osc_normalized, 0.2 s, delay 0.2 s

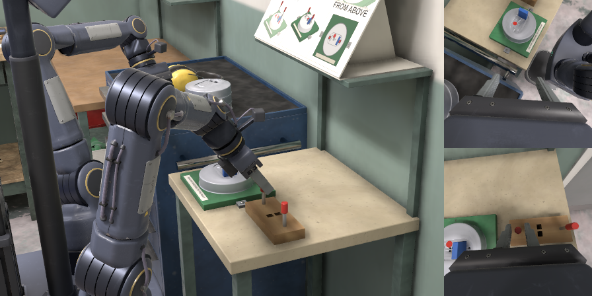R 429 -27 71, 57 0 -82, 0 -100 0, 28. L 300 336 149, 20 -46 -87, -91 -41 0, 80. Base. Camera -62 -1206 684, 30 88 -38, 94 -34 -4

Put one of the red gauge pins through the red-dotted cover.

[0.002, -0.001, 0.003, 0.000, 0.000, 0.000, 1.00, 0.000, 0.000, 0.000, 0.000, 0.000, 0.000, -0.45, 0.000, 0.000, 0.000]
